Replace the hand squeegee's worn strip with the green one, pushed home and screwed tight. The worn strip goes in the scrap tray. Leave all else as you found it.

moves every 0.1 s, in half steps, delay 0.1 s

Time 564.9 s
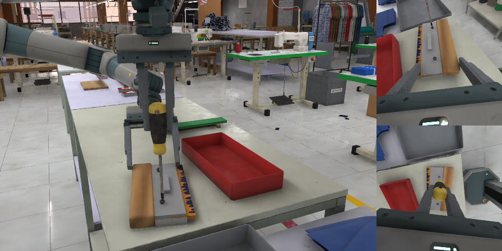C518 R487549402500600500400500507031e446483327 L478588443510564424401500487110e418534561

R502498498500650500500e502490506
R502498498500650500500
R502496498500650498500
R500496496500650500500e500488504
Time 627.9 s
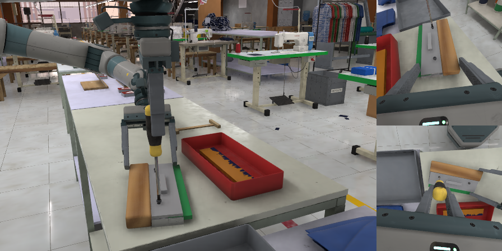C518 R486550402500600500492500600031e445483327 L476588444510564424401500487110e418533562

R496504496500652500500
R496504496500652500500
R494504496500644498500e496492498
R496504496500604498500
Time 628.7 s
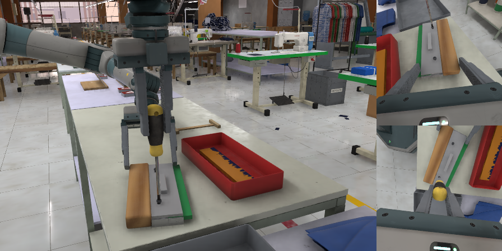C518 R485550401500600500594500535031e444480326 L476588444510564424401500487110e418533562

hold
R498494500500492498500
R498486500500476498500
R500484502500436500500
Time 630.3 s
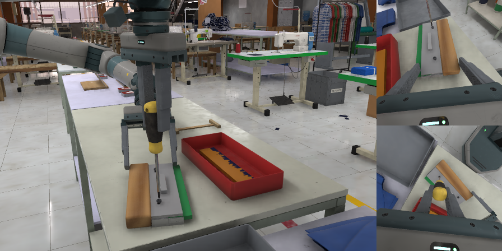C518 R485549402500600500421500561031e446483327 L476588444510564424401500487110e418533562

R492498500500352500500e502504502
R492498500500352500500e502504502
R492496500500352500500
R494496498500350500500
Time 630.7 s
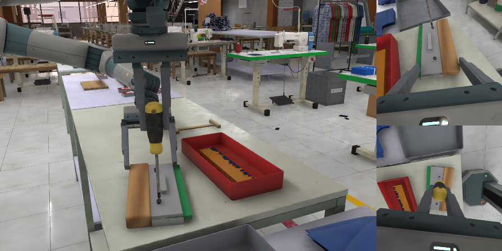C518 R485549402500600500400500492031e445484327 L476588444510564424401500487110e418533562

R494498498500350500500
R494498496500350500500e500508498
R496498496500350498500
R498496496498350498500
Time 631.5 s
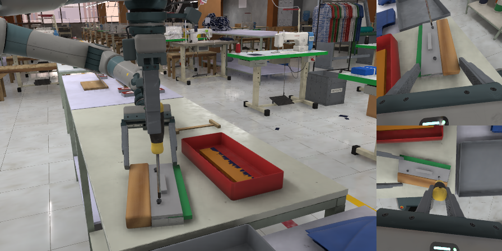C518 R484549401500600500529500404031e445487325 L476588444510564424401500487110e418533562

R496514502500516500500
R496508504500578498500e502496504
R496504504500620498500
R496504506500640498500
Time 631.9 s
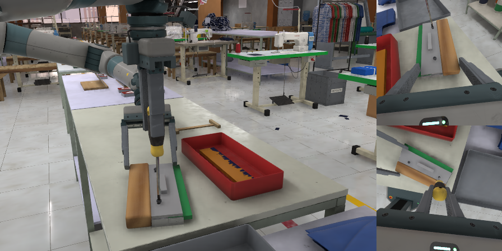C518 R484550401500600500543500410031e445488325 L476588444510564424401500487110e418533562

R498504506500650500500
R500504506500652500500e506494508
R500504506500654500500
R500504506500654498500
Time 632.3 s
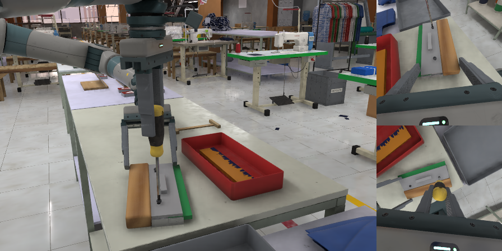C518 R484550402500600500460500409031e445487326 L476588444510564424401500487110e418533562

R502504506500654498500e504494506
R502504504500654498500
R504504502500654498500e502488506
R504504502500656498500
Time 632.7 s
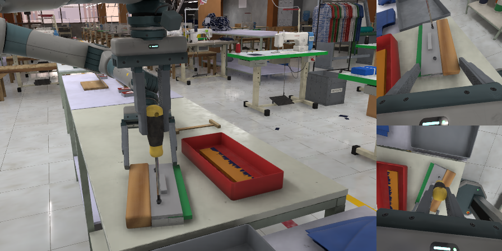C518 R484550402500600500405500470031e446485327 L476588444510564424401500487110e418533562

R504504500500656498500
R504504500500656498500
R504504498500654498500e500492502
R504504496500654498500
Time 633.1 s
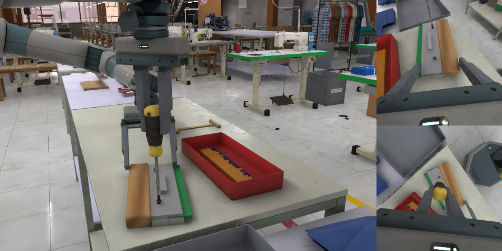C518 R485550403500600500415500553031e446484327 L476588444510564424401500487110e418533562

R502504496500654498500
R502504496500654498500
R500504496500654498500e498496498
R498504494500654498500
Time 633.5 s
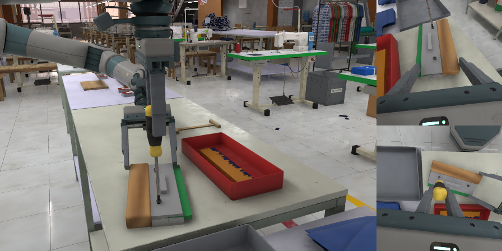C518 R486550402500600500484500599031e446483327 L476588444510564424401500487110e418533562

R498504494500656498500e496492498
R496504496500656498500
R496504496500654498500
R496498498500614498500
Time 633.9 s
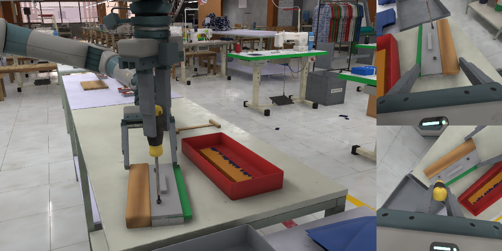C518 R486550401500600500564500577031e445482326 L476588444510564424401500487110e418533562

R498488498500556498500e500490504
R500486502500482498500e500490502
R500486504498422498500e504492506
R500490506498380498500e506500506
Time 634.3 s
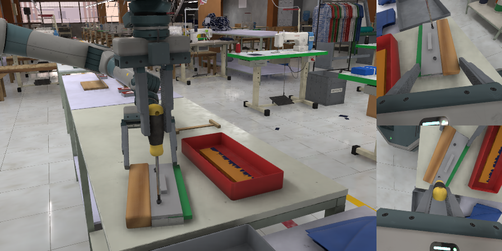C518 R486550401500600500590500544031e444481326 L476588444510564424401500487110e418533562

R498494506498362500500e508508506
R498496506500354500500
R498496506500352500500e506510504
R496498506500352500500
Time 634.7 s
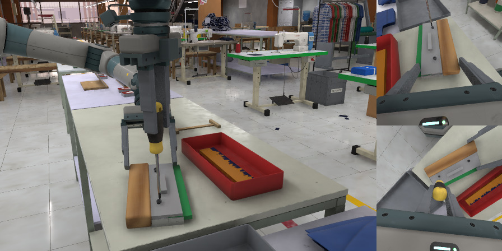C518 R486549401501600500539500592031e445482327 L476588444510564424401500487110e418533562

R496496506500350500500
R494498506500350500500e506506506
R494498506500350500500
R492498506500352500500
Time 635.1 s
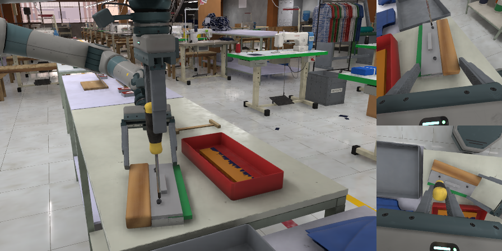C518 R486549402500600500458500591031e445483327 L476588444510564424401500487110e418533562

R492496504500352500500e504504504
R492498502500352500500e504506504
R492496500500350500500e502508500
R492498500500350500500e502508500
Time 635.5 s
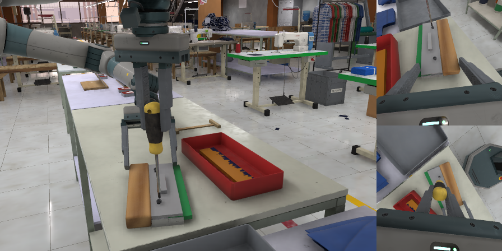C518 R485549403500600500404500529031e446484327 L476588444510564424401500487110e418533562

R492498498498350500500e502506500
R492498498498350498500e502508500
R494496498498350498500e502508500
R494496496500350500500
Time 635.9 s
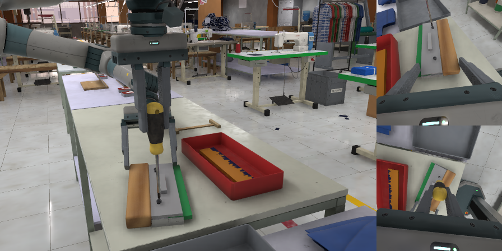C518 R484549402500600500409500457031e446485326 L476588444510564424401500487110e418533562

R496498496500352500500
R498498496500352500500e502506502
R498498496498352500500
R498498496498350500500
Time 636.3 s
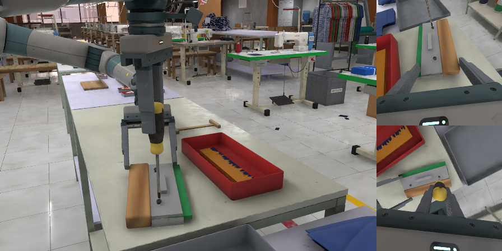C518 R484549401500600501471501404031e445487325 L476588444510564424401500487110e418533562

R498498498498380500500
R500498498500424500500
hold
hold
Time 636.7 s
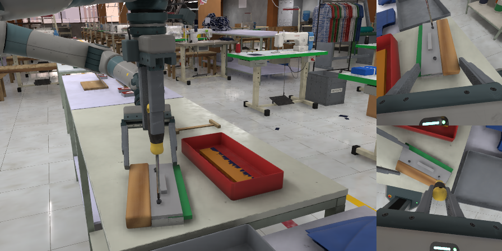C518 R484549401500600500549500413031e445488325 L476588444510564424401500487110e418533562

hold
hold
R496498502500500498500
R494500504
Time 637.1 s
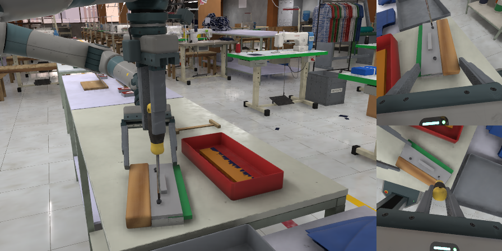C518 R484549401500600500553500415031e445488325 L476588444510564424401500487110e418533562

R494506504
R496512502500508500500
R496510502500544500500e502500502
R496506504500588500500e502496502
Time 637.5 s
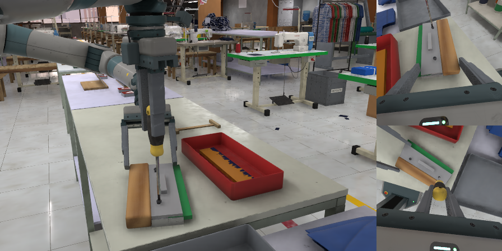C518 R484550401500600500551500414031e445489325 L476588444510564424401500487110e418533562

R496504506500624500500
R496504506500642500500e504494506
R498504506502650500500
R498504506502652500500
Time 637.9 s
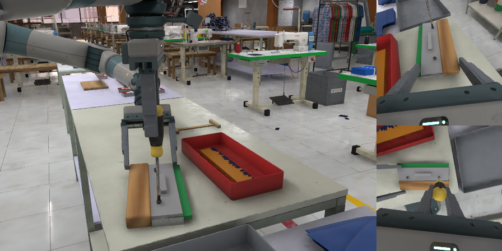C518 R484550402500600500488500401031e445488326 L476588444510564424401500487110e418533562

R500504506502652500500e504494506
R500504506500652500500
R502504506500654500500
R502504504500654500500e504494506
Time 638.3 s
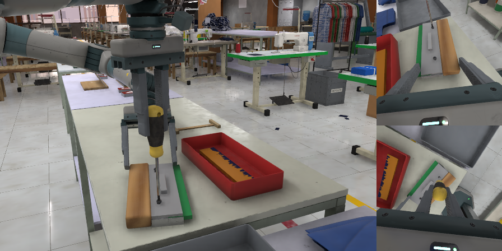C518 R484551402500600500417500444031e446487326 L476588444510564424401500487110e418533562

R502504502502654500500
R502504502502652500500
R502504500500652500500e502494504
R502504500500652500500
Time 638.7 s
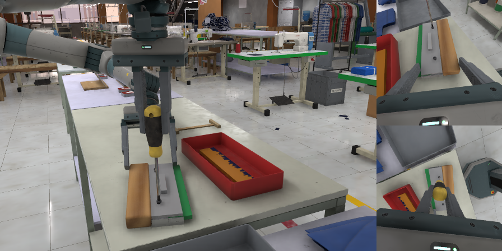C518 R485551402500600500401500515031e446486327 L476588444510564424401500487110e418533562

R502504500500654500500
R502504498500654500500e500492502
R502504498500654500500
R500504496500654500500
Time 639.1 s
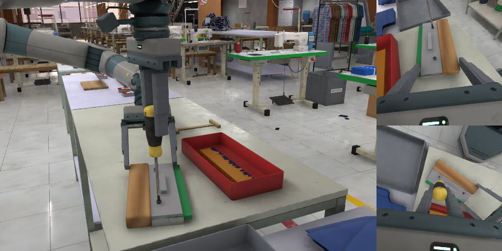C518 R486551402500600500456500590031e446484327 L476588444510564424401500487110e418533562

R498504496500654500500
R498504496500652498500e498496498
R496504496500652500500
R496504496500652500500e496492496
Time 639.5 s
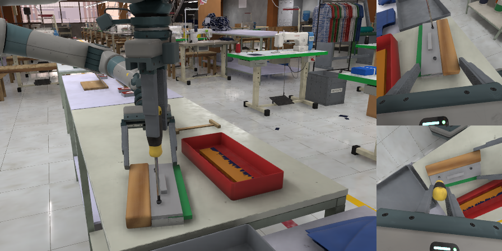C518 R486551401500600500539500592031e445483327 L476588444510564424401500487110e418533562

R494502496502650500500
R494496498500608500500
R496486500500550500500
R498484502500476500500
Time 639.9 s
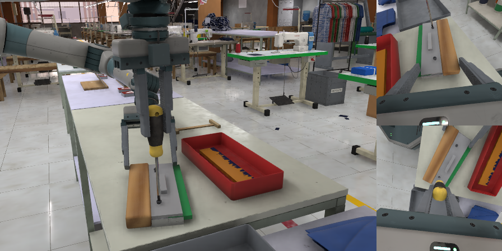C518 R485551401500600500589500546031e444482326 L476588444510564424401500487110e418533562

R500484504500414500500e504496506
R500492504500376500500e506498508
R500494506500360498500
R498496506500354498500
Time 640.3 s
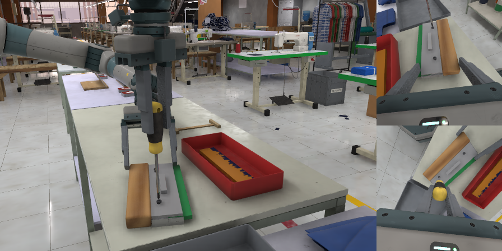C518 R486549401500600500563500577031e445482326 L476588444510564424401500487110e418533562

R498498506500352498500
R496498506500352500500e506508504
R496498506500352500500
R494496506500352500500
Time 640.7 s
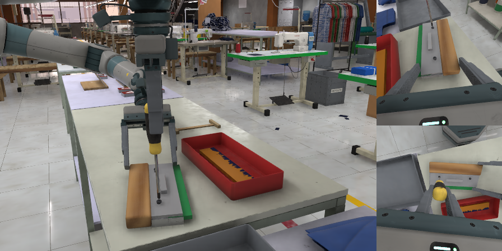C518 R486549402500600500496500600031e445483327 L476588444510564424401500487110e418533562

R494496506500350498500e504504504
R492498504500350498500
R492498504500350500500
R492498502498352500500
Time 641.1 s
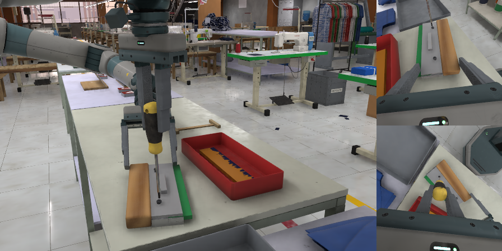C518 R485549402501600501417500556031e446484327 L476588444510564424401500487110e418533562

R492498500498352500500e504504504
R492496500498350500500e504504504
R492496498500350500500e500502500
R494496498500350500500
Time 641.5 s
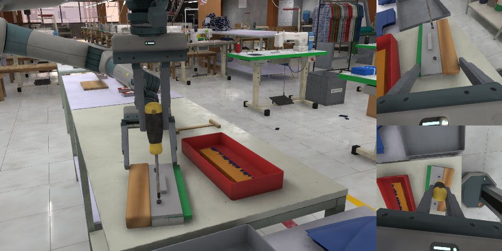C518 R484549402500600500403500475031e446485327 L476588444510564424401500487110e418533562

R494498498500350500500
R494498498500350500500
R496498498498352500500e502506500
R498498496498352500500
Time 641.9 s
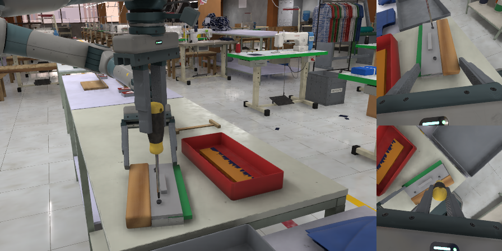C518 R484549402500600501454500411031e445487326 L476588444510564424401500487110e418533562

R498498496498352498500
R500498496500352500500e500506498
R498504498500384500500
R498512498500428500500
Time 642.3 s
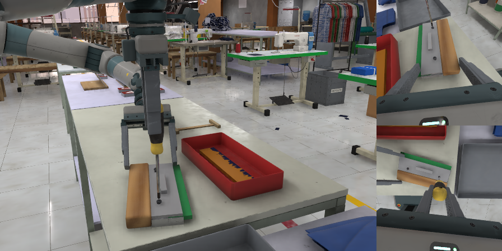C518 R484549401500600500534500406031e445488326 L476588444510564424401500487110e418533562

R498514500
hold
hold
hold
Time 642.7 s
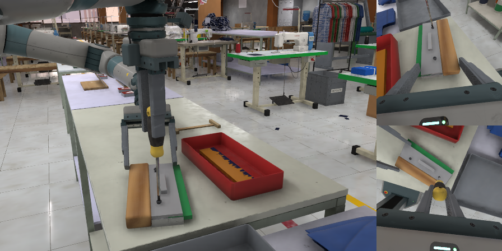C518 R484551401500600500554500416031e445489325 L476588444510564424401500487110e418533562

R496504502500548500500
R496504504500596500500
R496504506500634500500e504498504
R498504506500648500500
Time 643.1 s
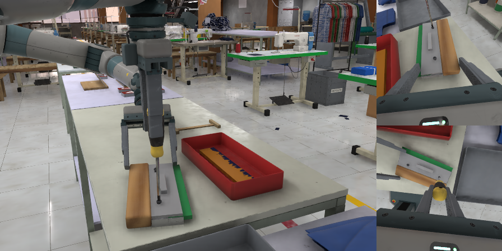C518 R484551401500600500527500404031e445489325 L476588444510564424401500486110e418533562

R498504506500652500500e504492506
R498504506500654498500
R500504506500654498500
R500504506500654498500e504494506
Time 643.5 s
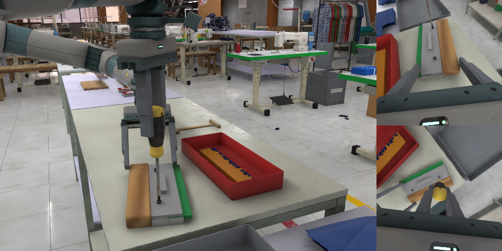C518 R484551402500600500456500410031e446488326 L476588444510564424401500486110e418533562

R502504504500654500500
R502504504500654498500
R504504502500654498500e502496502
R504504502500654498500
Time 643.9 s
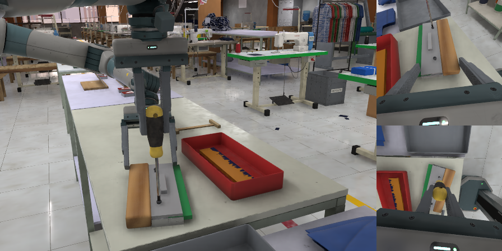C518 R484551403500600500401500485031e446487327 L476588444510564424401500486110e418533562

R504504500500654498500e500494500
R504504500500654498500
R502504498500656498500e498494498
R502504496500656498500
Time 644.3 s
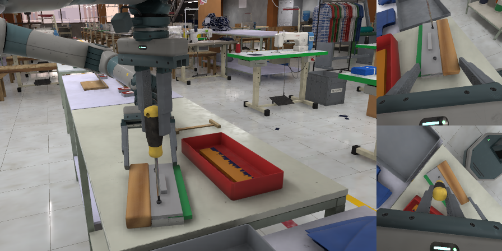C518 R485551403500600500424500565031e446486327 L476588444510564424401500486110e418533562

R502504496500656498500e498490500
R500504496500654498500
R500504496500654500500
R498504496500654500500
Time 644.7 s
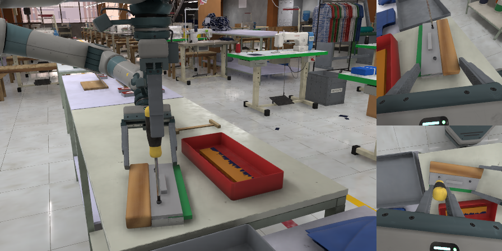C518 R486551402500600500499500600031e446484327 L476588444510564424401500486110e418533562

R498504496500654498500e498496498
R496504496500654498500
R494504496500648498500
R496496498500604498500
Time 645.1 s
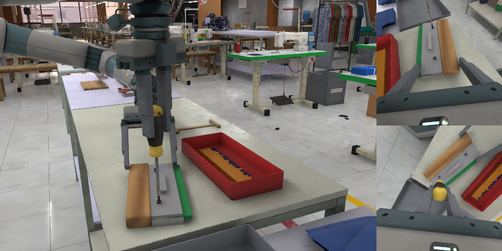C518 R486551401500600500574500567031e445483326 L476588444510564424401500486110e418533562

R498486500500544500500e500492502
R500484502500470500500e500490502
R500486504500412500500e502496502
R498492504500376498500e504502504
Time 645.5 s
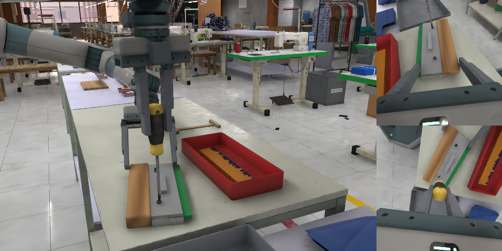C518 R486550401500600500589500546031e445483326 L476588444510564424401500486110e418533562

R498496506500360500500e508506508
R498496506500354500500
R498498506500352500500
R498496506500350498500e506506506
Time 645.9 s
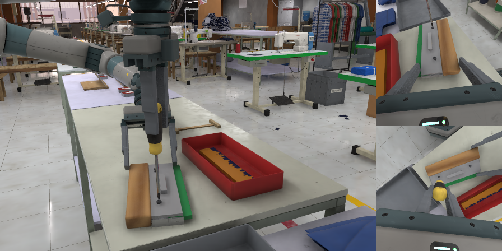C518 R486549401500600500536500593031e445483327 L476588444510564424401500486110e418533562

R496496506500350498500
R494498506500350500500
R492498506500350500500
R494498504500352500500e504506504
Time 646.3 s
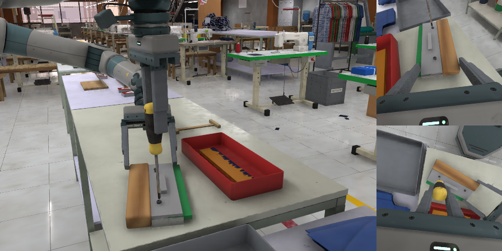C518 R486549402500600500445500583031e446484327 L476588444510564424401500486110e418532562

R492498502500352500500
R492496502500352500500
R492496500498350500500e502504500
R492498500498350500500e502504500
